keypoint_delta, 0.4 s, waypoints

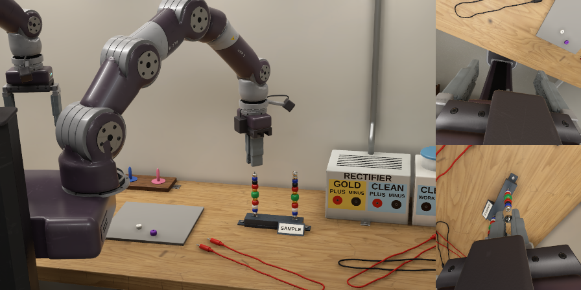R 69 646 1655, 0 100 0, -40 0 92, 13. L -436 507 1587, 0 100 0, 100 0 -1, 94. Base. Camera 823, -1 34 94, 100 3 0

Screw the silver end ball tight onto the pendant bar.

R500508499499501505503501496 L500500500500500500500500500 B500500500
